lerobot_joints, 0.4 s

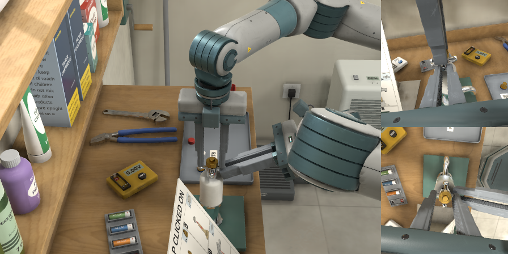R joints 106 1 -94 63 -74 94 -34, 676 62 1046, 0 0 -100, -100 -9 0, 33. L joints 113 11 -120 127 42 -98 132, 645 56 1018, 89 16 -42, 18 -98 0, 10. Torso joints 641. Base. Camera 554 853 1775, 16 -76 -62, -98 -20 -1
{"right_j1.pos": 106.3, "right_j2.pos": 1.3, "right_j3.pos": -94.0, "right_j4.pos": 62.6, "right_j5.pos": -74.2, "right_j6.pos": 94.3, "right_j7.pos": -33.8, "right_grip.pos": 26, "left_j1.pos": 113.5, "left_j2.pos": 10.9, "left_j3.pos": -119.8, "left_j4.pos": 127.0, "left_j5.pos": 41.5, "left_j6.pos": -97.8, "left_j7.pos": 132.2, "left_grip.pos": 8, "t1.pos": 640.8, "forward.pos": 0.0, "left.pos": 0.0, "turn_left.pos": 0.0}

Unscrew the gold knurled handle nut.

{"right_j1.pos": 109.1, "right_j2.pos": 1.2, "right_j3.pos": -99.3, "right_j4.pos": 63.1, "right_j5.pos": -69.5, "right_j6.pos": 90.8, "right_j7.pos": 27.4, "right_grip.pos": 26, "left_j1.pos": 113.5, "left_j2.pos": 11.0, "left_j3.pos": -119.8, "left_j4.pos": 127.0, "left_j5.pos": 41.5, "left_j6.pos": -97.8, "left_j7.pos": 132.2, "left_grip.pos": 0, "t1.pos": 640.6, "forward.pos": 0.0, "left.pos": 0.2, "turn_left.pos": 0.0}
